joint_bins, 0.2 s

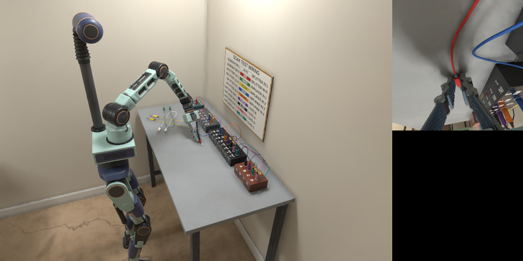R joints -35 61 -1 85 -40 55 -41, 533 152 25, 15 -56 -82, 97 25 0, 14. Torso joints 441. Base. Camera 41 -1360 1098, 25 80 -54, 95 -30 0

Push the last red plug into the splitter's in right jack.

130 112 130 134 133 131 127 0 128 128 128 128
